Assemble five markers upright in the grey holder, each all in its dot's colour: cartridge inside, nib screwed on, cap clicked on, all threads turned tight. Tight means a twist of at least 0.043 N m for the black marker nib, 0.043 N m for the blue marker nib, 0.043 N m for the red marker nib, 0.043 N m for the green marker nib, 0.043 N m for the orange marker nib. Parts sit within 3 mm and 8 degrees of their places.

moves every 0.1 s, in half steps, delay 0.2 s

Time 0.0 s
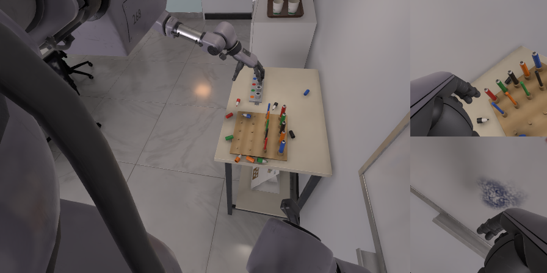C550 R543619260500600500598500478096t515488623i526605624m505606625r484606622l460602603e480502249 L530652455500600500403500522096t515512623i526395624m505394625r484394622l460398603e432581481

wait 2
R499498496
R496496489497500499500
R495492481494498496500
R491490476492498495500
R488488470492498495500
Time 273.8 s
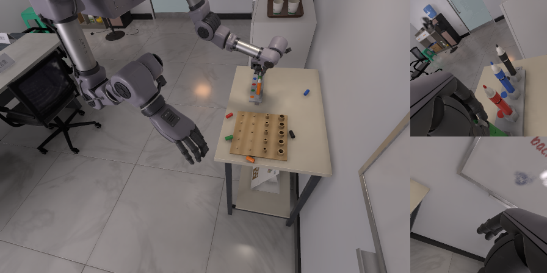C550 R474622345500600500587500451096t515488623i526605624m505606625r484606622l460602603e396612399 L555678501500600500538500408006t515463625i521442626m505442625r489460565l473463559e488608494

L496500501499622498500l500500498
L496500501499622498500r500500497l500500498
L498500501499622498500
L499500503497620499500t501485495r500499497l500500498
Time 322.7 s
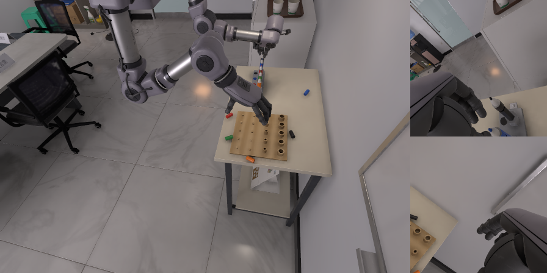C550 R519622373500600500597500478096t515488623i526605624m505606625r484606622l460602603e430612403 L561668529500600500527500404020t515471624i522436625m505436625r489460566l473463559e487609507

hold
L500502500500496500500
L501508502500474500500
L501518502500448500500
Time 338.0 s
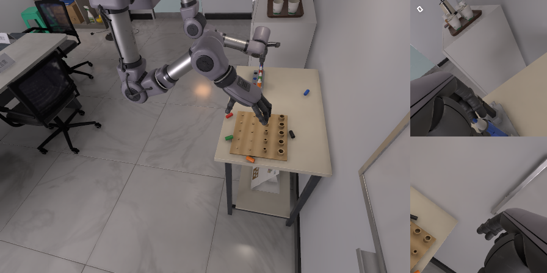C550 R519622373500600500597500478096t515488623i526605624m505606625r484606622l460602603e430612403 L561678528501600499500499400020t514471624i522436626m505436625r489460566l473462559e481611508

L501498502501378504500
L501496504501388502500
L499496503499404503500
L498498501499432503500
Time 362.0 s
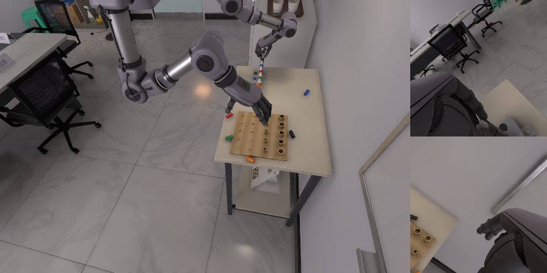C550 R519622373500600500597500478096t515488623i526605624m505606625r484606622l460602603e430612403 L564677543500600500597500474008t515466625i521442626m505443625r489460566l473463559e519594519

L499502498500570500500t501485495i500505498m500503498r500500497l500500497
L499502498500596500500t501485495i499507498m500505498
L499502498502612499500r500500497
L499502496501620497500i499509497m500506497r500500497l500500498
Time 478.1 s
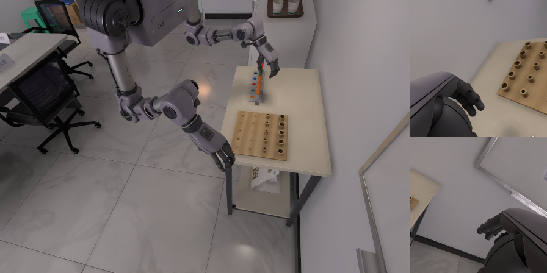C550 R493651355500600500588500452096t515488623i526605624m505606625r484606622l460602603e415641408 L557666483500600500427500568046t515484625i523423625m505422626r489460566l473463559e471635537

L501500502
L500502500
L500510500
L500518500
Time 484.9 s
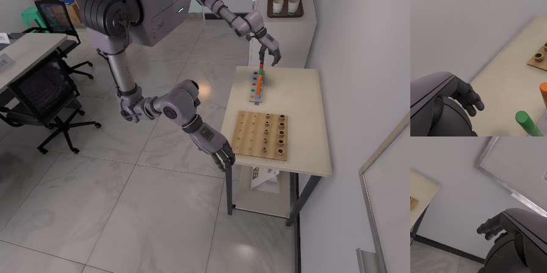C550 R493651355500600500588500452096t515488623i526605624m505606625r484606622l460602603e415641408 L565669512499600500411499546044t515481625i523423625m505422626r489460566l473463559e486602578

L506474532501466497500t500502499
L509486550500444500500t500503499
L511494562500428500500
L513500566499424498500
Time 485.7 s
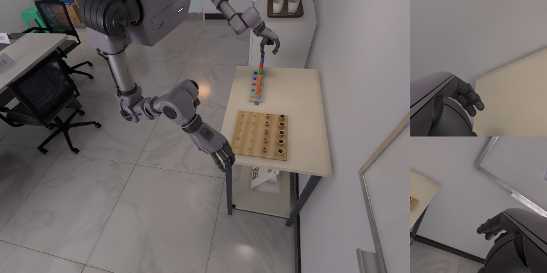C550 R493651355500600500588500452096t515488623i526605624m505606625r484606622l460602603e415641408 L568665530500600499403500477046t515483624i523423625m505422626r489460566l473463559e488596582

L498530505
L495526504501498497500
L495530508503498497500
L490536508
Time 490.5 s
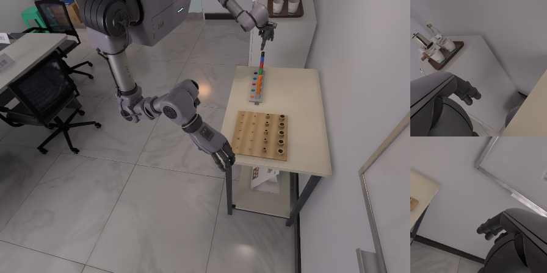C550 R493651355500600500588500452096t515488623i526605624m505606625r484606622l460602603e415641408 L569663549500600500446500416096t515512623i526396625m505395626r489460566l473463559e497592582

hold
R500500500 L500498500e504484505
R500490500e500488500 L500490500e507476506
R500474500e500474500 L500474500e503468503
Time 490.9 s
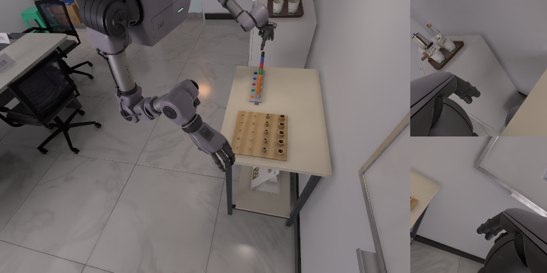C550 R493650355500600500588500452096t515488623i526605624m505606625r484606622l460602603e415641408 L568663549500600500446500416096t515512623i526394624m505394625r489460566l473463559e497591582

R500458500e502462499 L500458500e516436507
R500448500e506458498 L500448500e551382515
R501452502e504458499 L501450502e539398511
R503460501e500458500 L501458502e507446502
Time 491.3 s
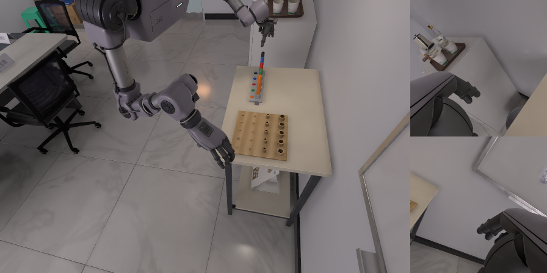C550 R493644355500600500588500452096t515488623i526605624m505606625r484606622l460602603e415637407 L568656549500600500446500416096t515512623i526394624m505394625r489460566l473463559e499584583

R497460497e500458500 L497462499498500501500e497460499
R499458498e498456501 L500458500e497458499
R503458501e498456501 L501456502e497460499
R500458500e501456502 L498456501e497458499
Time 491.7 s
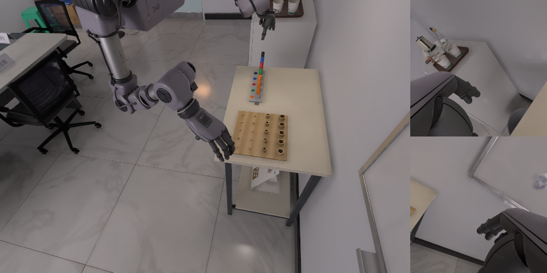C550 R493634355500600500588500452096t515488623i526605624m505606625r484606622l460602603e415628407 L568647549500600500446500416096t515512623i526394624m505394625r489460566l473463559e504568585

R498462501e497456503 L498464501e469498493
R500476500e493462505 L501476502e451536485
hold
hold
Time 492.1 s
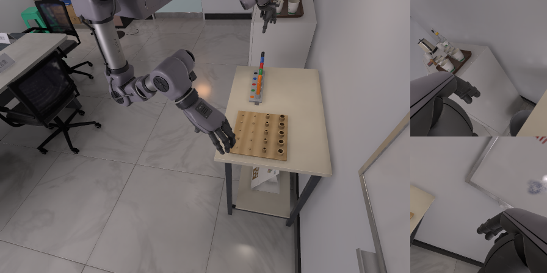C550 R493626355500600500588500452096t515488623i526605624m505606625r484606622l460602603e415616408 L568638549500600500446500416096t515512623i526394624m505394625r489460566l473463559e499564583

hold
hold
hold
hold
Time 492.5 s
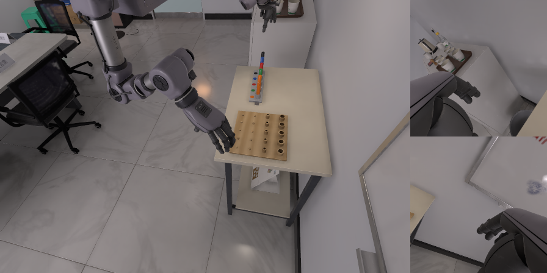C550 R493626355500600500588500452096t515488623i526605624m505606625r484606622l460602603e414616408 L568638549500600500446500416096t515512623i526394624m505394625r489460566l473463559e497565583

hold
hold
hold
hold
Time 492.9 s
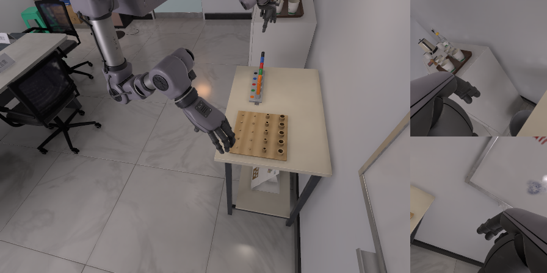C550 R493626355500600500588500452096t515488623i526605624m505606625r484606622l460602603e414616408 L568638549500600500446500416096t515512623i526394624m505394625r489460566l473463559e497565583

hold
hold
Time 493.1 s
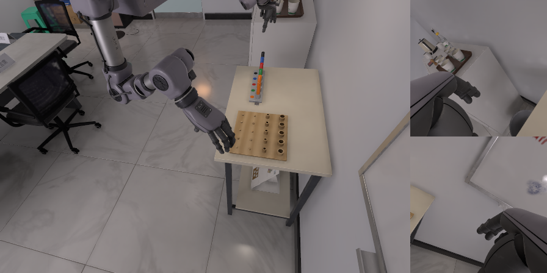C550 R493626355500600500588500452096t515488623i526605624m505606625r484606622l460602603e414616408 L568638549500600500446500416096t515512623i526394624m505394625r489460566l473463559e497565583

hold
hold
hold
hold
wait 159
done
